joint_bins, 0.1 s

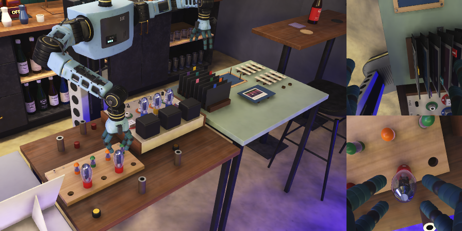R joints 103 61 -124 82 100 -69 -41, 506 -409 138, 0 1 -100, 54 84 0, 40, tips 18 -28 131, 19 29 131, -19 29 131, -19 -28 131. L joints 101 90 -85 117 -83 104 6, 372 399 305, 0 0 -100, 93 -37 0, 112, tips 19 66 131, 19 -66 131, -19 -66 131, -19 66 131. Torso joints 733. Base. Camera 1233 -1155 952, -46 71 -54, 81 58 7

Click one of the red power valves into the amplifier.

123 127 128 125 127 134 129 93 128 128 128 128 128 128 128 128 128 128 128 128 128 128 128 128 128 128 128 255 128 128 128 128 128 128 128 128 128 128 128 128 128 128 128 128
